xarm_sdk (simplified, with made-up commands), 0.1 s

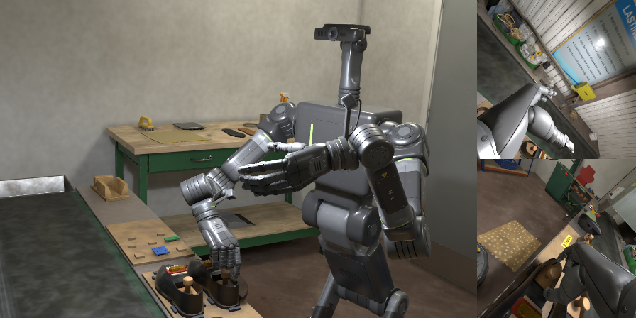R 479 8 92, -1 3 -100, 6 100 3, 40, tips 15 9 124, 15 84 126, 6 44 74, -10 41 65, -22 40 58. L 589 213 445, 24 -96 -12, -92 -26 29, 96, tips 15 12 123, 21 -106 124, 4 -106 125, -13 -107 122, -28 -104 102. Base. Camera 1312 908 688, -67 -70 -24, -73 68 4
right.set_servo_cartesian([479.4, 8.3, 91.7, 178.2, -0.5, 176.8])
right.set_gripper_position(354)
right.move_thumb(15.5, 9.2, 124.0)
right.move_index(14.8, 84.5, 125.7)
right.move_middle(6.5, 43.9, 73.9)
right.move_ring(-9.8, 41.0, 65.1)
right.move_little(-21.6, 39.7, 58.0)
left.set_servo_cartesian([589.0, 212.8, 444.9, 111.8, -71.7, -6.8])
left.set_gripper_position(850)
left.move_thumb(15.0, 12.0, 123.1)
left.move_index(21.1, -105.6, 124.2)
left.move_middle(4.0, -106.2, 125.3)
left.move_ring(-12.6, -106.9, 121.5)
left.move_little(-28.1, -104.4, 102.2)
base.move(0.0, 0.0, 0.0)

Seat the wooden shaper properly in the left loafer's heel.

right.set_servo_cartesian([479.6, 8.1, 95.6, 178.2, -0.5, 176.8])
right.set_gripper_position(348)
right.move_thumb(15.4, 9.3, 124.0)
right.move_index(15.3, 85.0, 125.3)
right.move_middle(6.5, 43.9, 74.0)
right.move_ring(-9.8, 40.0, 65.5)
right.move_little(-21.6, 39.8, 59.3)
left.set_servo_cartesian([588.9, 212.7, 444.9, 112.0, -71.7, -7.0])
base.move(-0.3, -0.1, 0.0)
